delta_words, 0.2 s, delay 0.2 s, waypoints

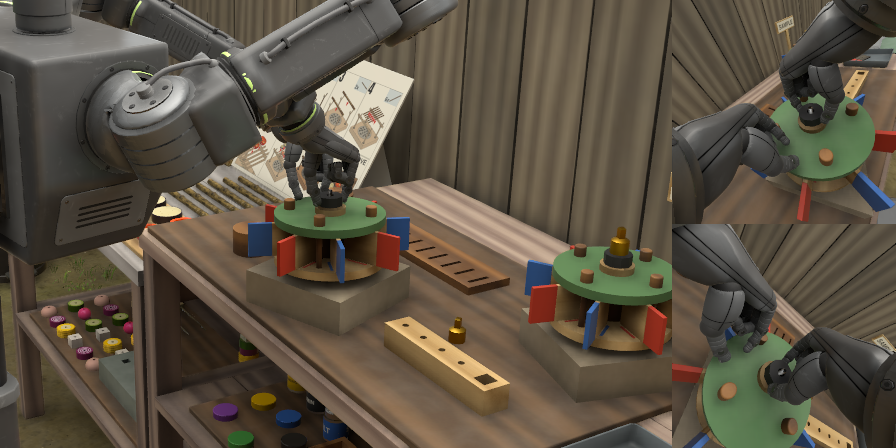R 9 534 1498, 1 100 0, 88 -1 47, 17, tips 12 19 104, 12 59 105, 6 38 53, -8 35 47, -18 35 43. L -22 548 1551, 1 91 -42, -100 0 -1, 9, tips 13 -24 105, 13 -54 105, 5 -37 63, -8 -34 56, -18 -33 50. Base. Camera 705, 1 36 93, 100 -3 0

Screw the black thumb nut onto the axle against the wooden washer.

R up 2 tipaway 0 open 2t499499500i500502500m500500500r501498501l501499501 L down 2 near 1 tipaway 0 open 1t500499500i500499500m500500499r500500500l500500499 B500500500
